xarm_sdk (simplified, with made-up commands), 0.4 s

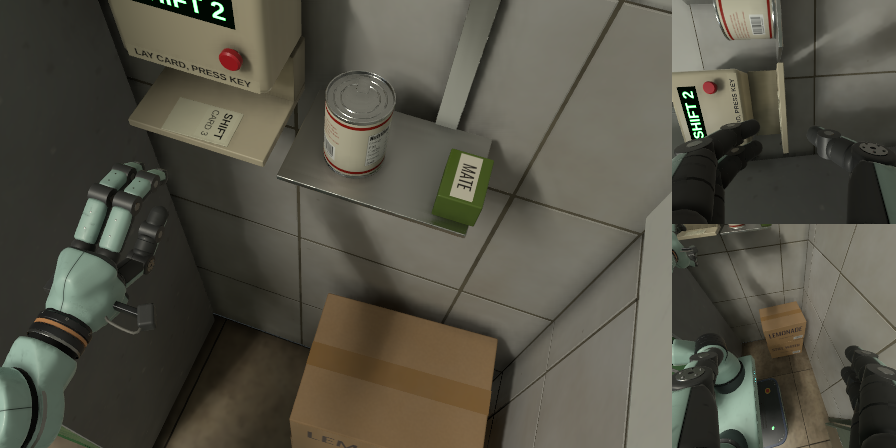R 345 -30 1234, 14 73 -67, 95 -28 -11, 152, tips 0 -92 177, 15 90 178, -15 90 178. L 65 621 1226, 5 100 -7, 0 -7 -100, 60, tips 0 41 177, 15 -41 178, -15 -41 178. Camera 372 302 1841, -11 50 -86, 96 28 4
right.set_servo_cartesian([344.6, -30.3, 1233.8, -170.9, -47.4, 66.9])
right.set_gripper_position(850)
right.move_thumb(0.0, -91.8, 176.7)
right.move_index(15.2, 90.1, 178.2)
right.move_middle(-15.2, 90.1, 178.2)
left.set_servo_cartesian([64.6, 621.5, 1225.6, -94.2, 0.0, -2.7])
left.set_gripper_position(333)
left.move_thumb(0.0, 41.5, 176.8)
left.move_index(15.2, -40.7, 178.1)
left.move_middle(-15.2, -40.6, 178.1)

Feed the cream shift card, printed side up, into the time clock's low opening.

finish()
